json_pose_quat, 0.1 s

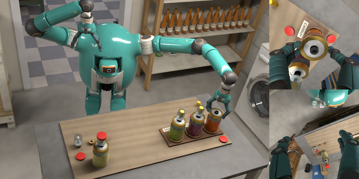R 282 -115 397, 0 0 -100, 0 100 0, 126, tips 0 -75 146, 12 74 147, -12 74 147. L 465 611 156, 1 -1 -100, 69 73 0, 69, tips 0 44 145, 12 -42 147, -12 -42 147. Base. Camera 1677 14 1259, -77 8 -63, 3 99 10
{"right": {"position": [0.282, -0.115, 0.397], "rotation": [0.001, 0.000, 1.000, 0.001], "gripper": 0.126, "thumb": [0.000, -0.075, 0.146], "index": [0.012, 0.074, 0.147], "middle": [-0.012, 0.074, 0.147]}, "left": {"position": [0.465, 0.611, 0.156], "rotation": [0.005, 0.369, 0.929, -0.002], "gripper": 0.069, "thumb": [0.000, 0.044, 0.145], "index": [0.012, -0.042, 0.147], "middle": [-0.012, -0.042, 0.147]}, "base": [0.000, 0.000, 0.000]}

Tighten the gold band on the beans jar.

{"right": {"position": [0.282, -0.114, 0.397]}, "left": {"position": [0.465, 0.612, 0.155], "rotation": [0.005, 0.481, 0.877, -0.003], "gripper": 0.051, "thumb": [0.000, 0.014, 0.139], "index": [0.012, -0.020, 0.143], "middle": [-0.012, -0.018, 0.143]}}
